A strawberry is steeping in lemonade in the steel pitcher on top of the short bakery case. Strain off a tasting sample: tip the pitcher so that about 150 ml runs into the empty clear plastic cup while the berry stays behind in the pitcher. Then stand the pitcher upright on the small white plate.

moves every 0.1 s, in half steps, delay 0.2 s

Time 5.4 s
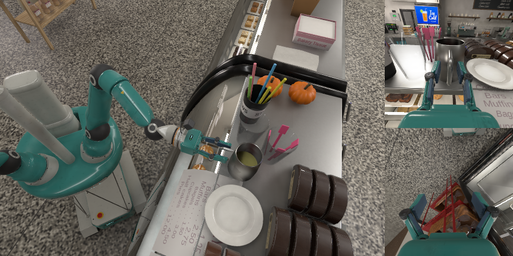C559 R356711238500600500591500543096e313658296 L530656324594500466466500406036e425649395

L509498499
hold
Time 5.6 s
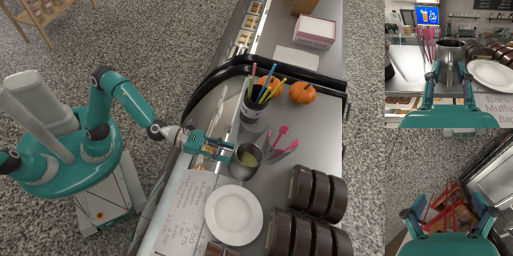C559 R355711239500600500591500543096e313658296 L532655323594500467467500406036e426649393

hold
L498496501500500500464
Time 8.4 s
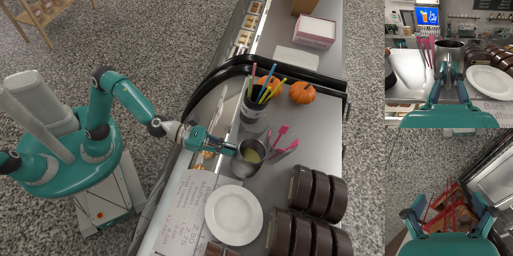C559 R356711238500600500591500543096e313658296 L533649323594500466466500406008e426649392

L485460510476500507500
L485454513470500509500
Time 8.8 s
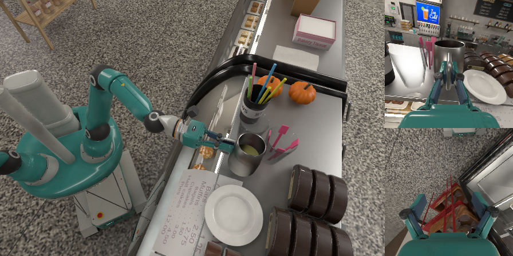C559 R356711238500600500591500543096e313658296 L531643324594500466467484407008e425649394

L500458514464500511500
L504462517464500511500
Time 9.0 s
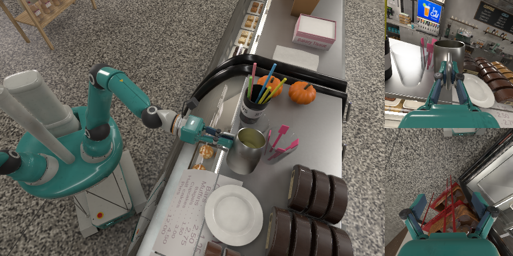C559 R356711238500600500591500543096e313658296 L530639326594500466468471410008e424649395

L503462518464500511500
L504466519464500511500
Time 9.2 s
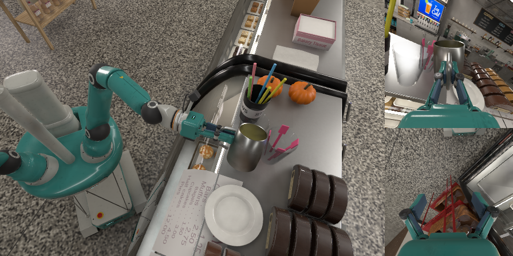C559 R356711238500600500591500543096e313658296 L530635327594500466469458415008e424649395

L506468523462498509500
L510476525464498511500
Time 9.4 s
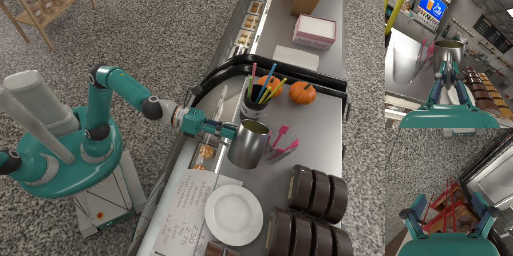C559 R356711238500600500591500543096e313658296 L530632329594500466472446421008e424649395

L512482528464500511500
L511488526465500509500
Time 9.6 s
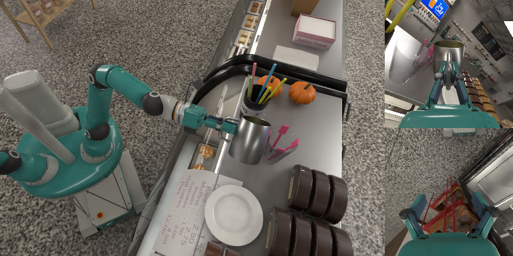C559 R356711239500600500591500543096e313658296 L531630330594500466474437427008e424649395

L510490525470498509500
L507492517474500508500
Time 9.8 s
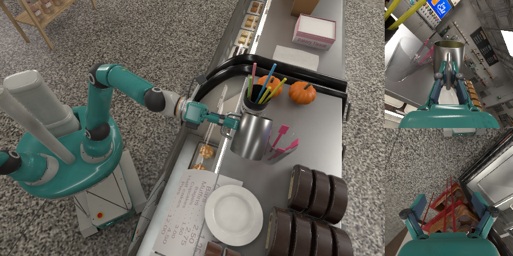C559 R356711238500600500591500543096e313658296 L532629333594500466477427436008e423649396

L506494513477500506500
L503494508483500504500
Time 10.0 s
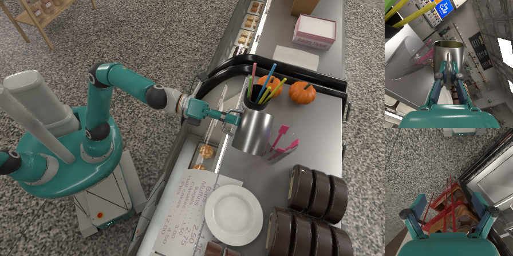C559 R356711239500600500591500543096e313658296 L534628336594500467481418446008e423649396

L501494504488500504500
L499494503489500502500
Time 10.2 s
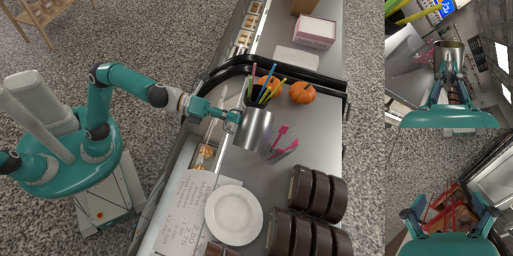C559 R356711238500600500591500543096e313658296 L534628337594500467483413453008e423649396

L501494504488500501500
L501494504488500501500
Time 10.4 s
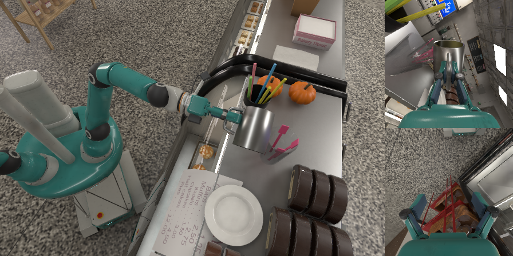C559 R356711238500600500591500543096e313658296 L534628337594500466485411456008e423649396

L499494503489500502500
L499494503489500502500
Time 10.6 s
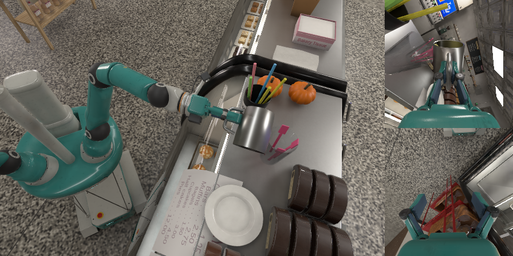C559 R356711238500600500591500543096e313658296 L535628337594500466485410459008e423649396

L499494503489500502500
L501496504489500502500
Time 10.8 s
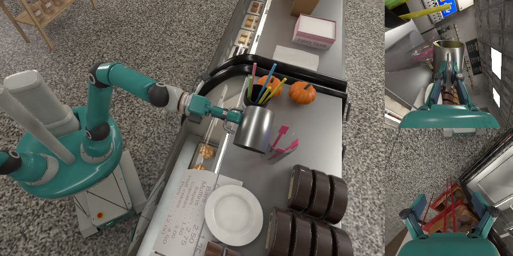C559 R356711239500600500591500543096e313658296 L535629337594500466487408463008e423649396

L499496506489500502500
L499494506488500501500
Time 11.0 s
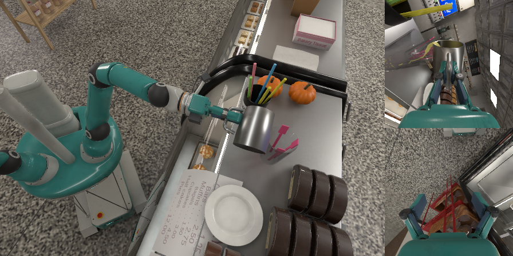C559 R356711238500600500591500543096e313658296 L535629337594500466488407466008e423649396

L499494503488500501500
L499494503491500501500
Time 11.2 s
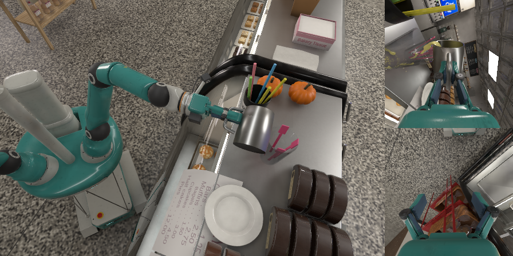C559 R356711238500600500591500543096e313658296 L535629338594500466489405469008e423649396

L498494501491500501500
L498494501489500502500
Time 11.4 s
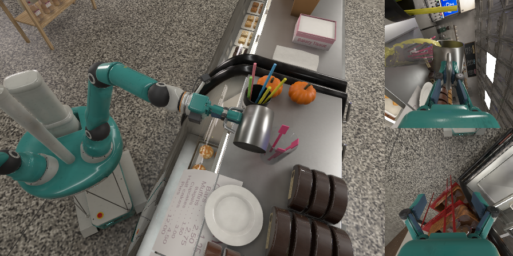C559 R356711239500600500591500543096e313658296 L535629338594500466490404473008e423649397

L498494501489500502500
L499494503489500502500
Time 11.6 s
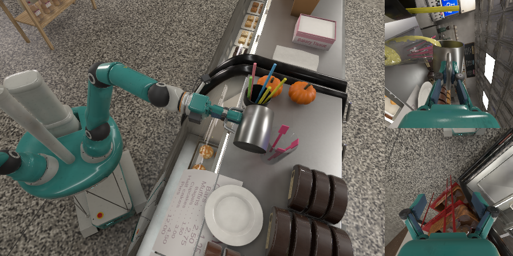C559 R356711238500600500591500543096e313658296 L535629338594500466491403476008e423649397

L499496503489500502500
L499496503489500502500
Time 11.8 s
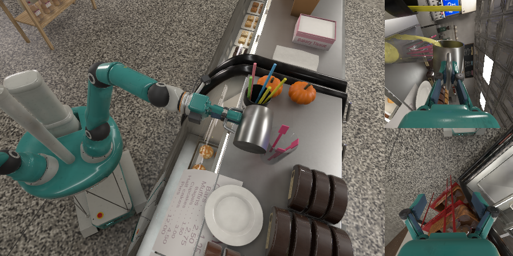C559 R356711238500600500591500543096e313658296 L535629338594500466493403479008e423649397

L499494503489500502500
L501494504489500502500
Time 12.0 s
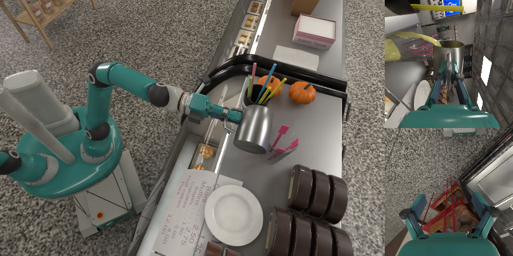C559 R356711238500600500591500543096e313658296 L535629338594500466494402482008e423649397

L501494504489500502500
L501494504488500501500
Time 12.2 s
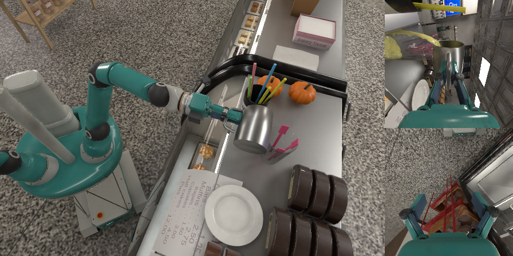C559 R356711238500600500591500543096e313658296 L535629338594500466495401486008e423649397

L501494504490500500500
L501496504491500501500
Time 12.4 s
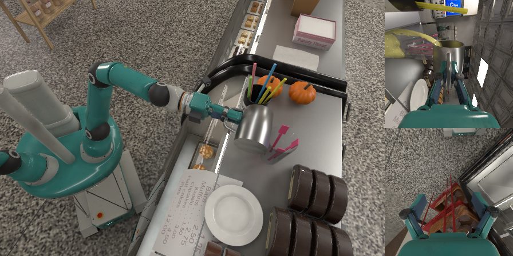C559 R356711239500600500591500543096e313658296 L535629338594500466497401490008e423649397

L501494504494500502500
L501494504496500501500
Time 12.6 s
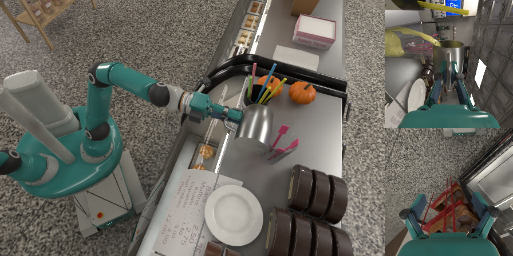C559 R356711238500600500591500543096e313658296 L535629339594500466497400493008e423648397

L499494503
hold
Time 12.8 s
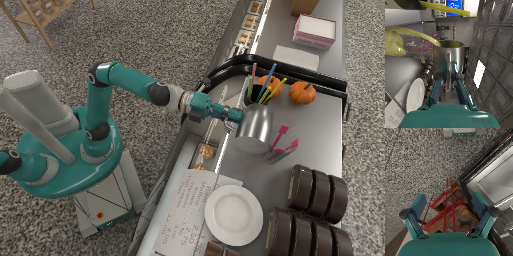C559 R356711238500600500591500543096e313658296 L535629339594500466498400495008e423648397

hold
hold
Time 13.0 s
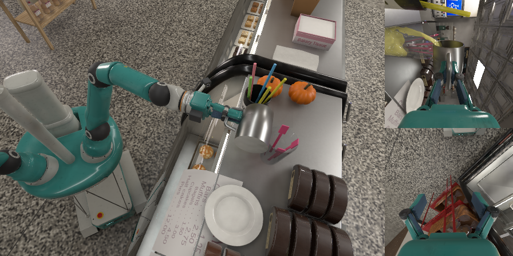C559 R356711239500600500591500543096e313658296 L535629339594500466498400495008e423648397

hold
hold
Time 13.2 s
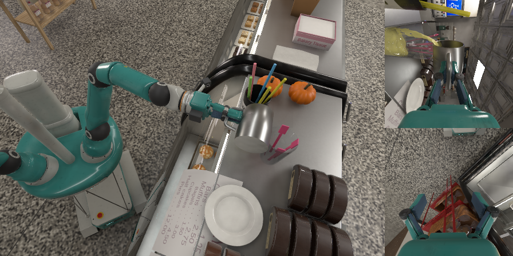C559 R356711238500600500591500543096e313658296 L535629339594500466498400495008e423648397

L498496501503500498500
L497496499511500495500
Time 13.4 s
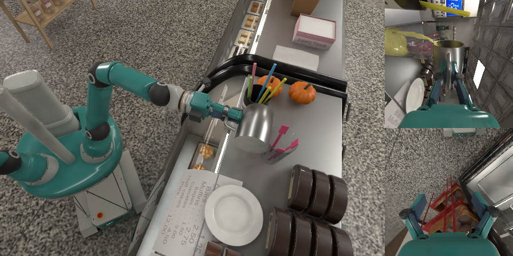C559 R356711239500600500591500543096e313658296 L535629339594500466498400495008e423648397

L498494497520500491500
L498492497528500488500
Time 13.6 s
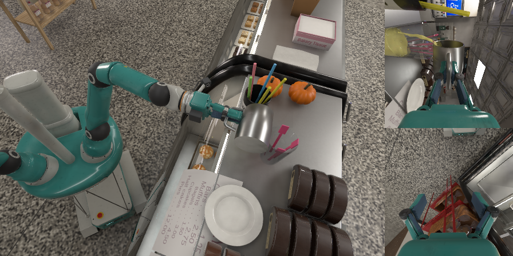C559 R356711239500600500591500543096e313658296 L535629339594500466497400493008e423648397

L498490497533500487500
L498490497535500488500
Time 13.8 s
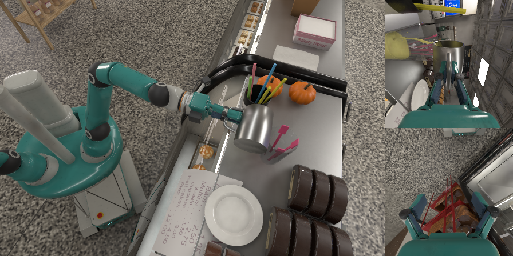C559 R356711239500600500591500543096e313658296 L535629338594500466495401487008e423648397

L498492497535500488500
L497492495536500485500
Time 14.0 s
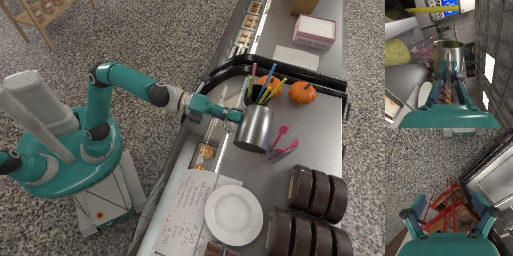C559 R356711238500600500591500543096e313658296 L535629338594500466490405471008e423649396

L491492484536500485500
L485494471536500485500
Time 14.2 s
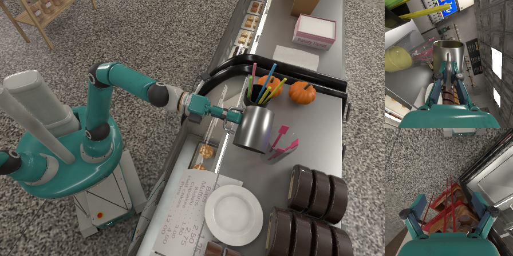C559 R356711238500600500591500543096e313658296 L535628337594500466486410459008e423649396

L480498458534500486500
L478504447534500486500
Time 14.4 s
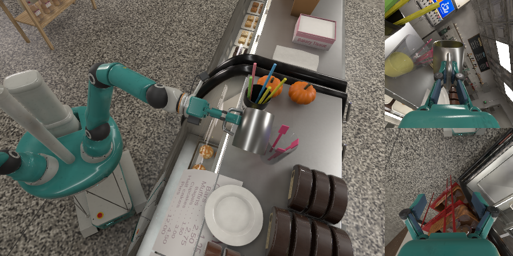C559 R356711239500600500591500543096e313658296 L533628335594500467481418447008e423649396

L478510440534502486500
L478516437537502487500
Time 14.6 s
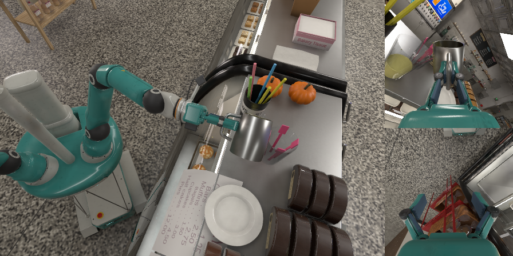C559 R355711239500600500591500543096e313658296 L531629330594500467478426436008e424649395

L479522432537500487500
L479524424536500485500
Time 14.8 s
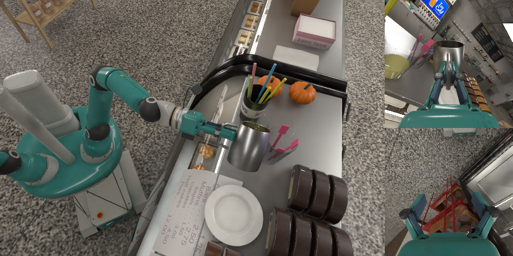C559 R356711239500600500591500543096e313658296 L529630323594500466474437427008e425649393

L482528420534502486500
L482530420534502486500
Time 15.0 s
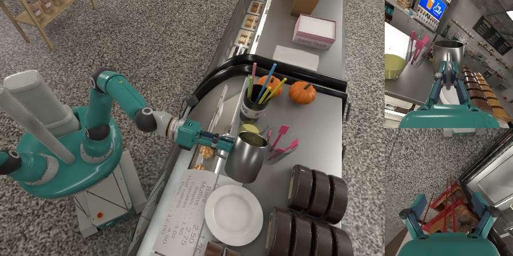C559 R355711239500600500591500543096e313658296 L527633316594500467472449419008e427649390

L484530424536500485500
L484530428536500485500
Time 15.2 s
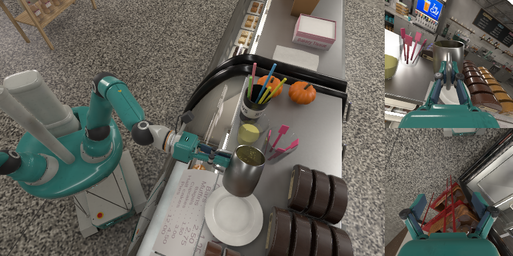C559 R356711238500600500591500543096e313658296 L525637307594500466469461413008e429650385

L488532433534502486500
L490532439531502488500
